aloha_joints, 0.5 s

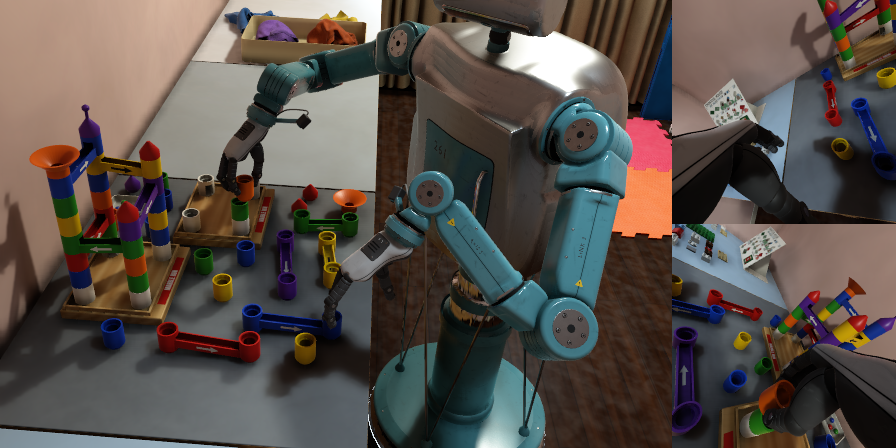R joints 29 61 -21 130 48 -77 35, 460 -290 895, -1 0 -100, 98 18 -1, 31, tips 15 22 124, 22 68 125, 4 67 125. L joints 46 33 -38 133 26 -108 52, 462 167 916, 0 0 -100, -100 0 0, 96, tips 15 12 123, 21 -106 124, 4 -106 125. Torso joints 256. Base. Camera 960 863 1663, -44 -69 -57, -86 51 4
[0.796, 0.573, -0.662, 2.319, 0.453, -1.890, 0.908, 1.00, 0.015, 0.012, 0.123, 0.021, -0.106, 0.124, 0.004, -0.106, 0.125, 0.500, 1.073, -0.360, 2.265, 0.839, -1.343, 0.618, 0.32, 0.015, 0.022, 0.124, 0.022, 0.068, 0.125, 0.004, 0.067, 0.125, 0.256, 0.000, 0.000, 0.000]

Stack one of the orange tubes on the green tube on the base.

[0.797, 0.572, -0.663, 2.319, 0.452, -1.891, 0.908, 1.00, 0.015, 0.012, 0.123, 0.021, -0.106, 0.124, 0.004, -0.106, 0.125, 0.448, 1.127, -0.317, 2.218, 0.881, -1.265, 0.570, 0.16, 0.016, 0.037, 0.121, 0.020, 0.058, 0.123, 0.004, 0.061, 0.124, 0.256, 0.000, 0.000, 0.000]
